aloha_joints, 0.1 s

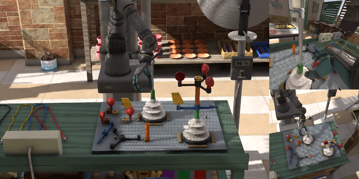R joints -11 8 22 115 -64 43 142, 510 161 1015, 44 32 -84, 57 -82 -2, 43, tips 12 11 104, 18 67 106, 4 67 105. Torso joints 531. Base. Camera 2282 200 1891, -89 -4 -45, -3 100 -3
[-0.185, 0.146, 0.382, 2.003, -1.115, 0.745, 2.487, 0.54, 0.012, 0.011, 0.104, 0.018, 0.067, 0.106, 0.004, 0.067, 0.105, 0.531, 0.000, 0.000, 0.000]

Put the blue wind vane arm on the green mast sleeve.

[-0.088, 0.102, 0.315, 2.003, -1.042, 0.684, 2.346, 0.55, 0.013, 0.011, 0.104, 0.018, 0.068, 0.106, 0.004, 0.068, 0.105, 0.531, 0.000, 0.000, 0.001]
